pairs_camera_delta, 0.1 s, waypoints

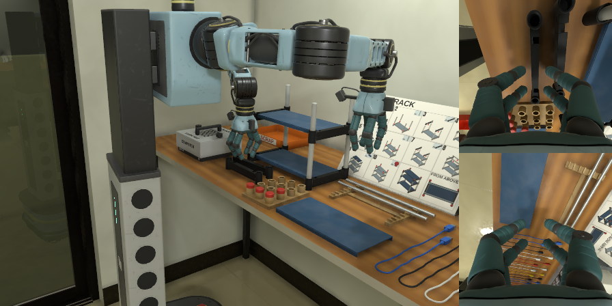R 339 -21 1033, 0 95 31, 65 -24 72, 27, tips 19 -22 131, 19 21 131, -19 21 131, -19 -21 131. L 48 1 1400, -1 95 31, 83 -17 53, 28, tips 19 22 131, 19 -22 131, -19 -22 131, -19 22 131. Base. Camera 1297, 1 -95 -31

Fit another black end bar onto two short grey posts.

R: position x=+0 y=+0 z=+0 rotation rx=+0.1 ry=-0.4 rz=+0.1 grip=+1 index index_x=+0 index_y=+1 index_z=+0 middle middle_x=+0 middle_y=-1 middle_z=+0 ring ring_x=+0 ring_y=+0 ring_z=+0 | L: position x=+0 y=+2 z=+0 rotation rx=-0.1 ry=+0.5 rz=+0.0 grip=+1 thumb thumb_x=+0 thumb_y=+1 thumb_z=+0 index index_x=+0 index_y=+0 index_z=-1 middle middle_x=+0 middle_y=+0 middle_z=+0 ring ring_x=+0 ring_y=+0 ring_z=+0 | base forward=+0 left=+0 turn_left=+0.0
